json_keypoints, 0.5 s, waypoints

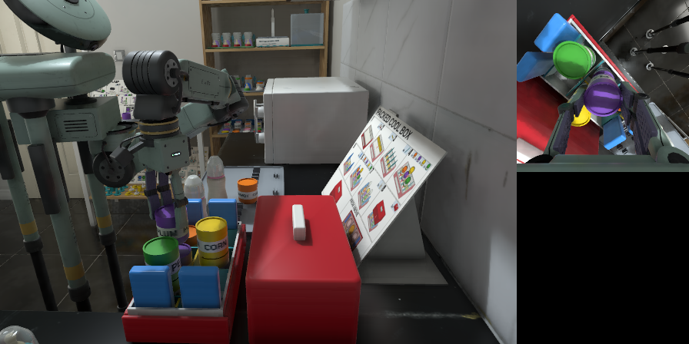R 415 -398 156, 0 0 -100, -61 79 0, 55. Base. Camera 514 -997 451, 10 93 -35, 99 -12 -3
{"arm": {"points": [415.4, -398.4, 276.4, 438.3, -428.1, 156.4, 392.6, -368.6, 156.4]}, "base": [0.0, 0.0, 0.000]}

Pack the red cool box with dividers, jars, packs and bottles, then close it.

{"arm": {"points": [415.8, -398.0, 249.2, 435.9, -424.2, 129.3, 395.6, -371.8, 129.2]}, "base": [-0.2, 0.1, 0.000]}
